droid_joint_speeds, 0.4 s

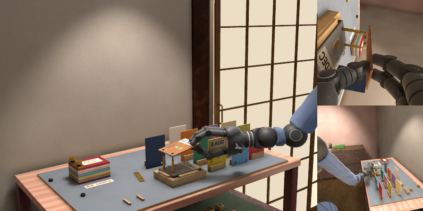R joints 59 115 -117 124 48 13 67, 481 -666 138, 98 20 -6, 4 11 99, 0, tips 0 -11 176, 15 10 177, -15 9 178. Torso joints 618. Base. Camera 377 673 552, 17 -97 -20, -99 -17 -2

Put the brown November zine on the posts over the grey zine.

[0.03, -0.08, -0.12, -0.06, 0.04, -0.01, -0.07, 1.00, 0.000, 0.000, 0.000, 0.000, 0.000, 0.000, 0.000, 0.000, 0.000, -0.002, 0.000, 0.000, 0.000]
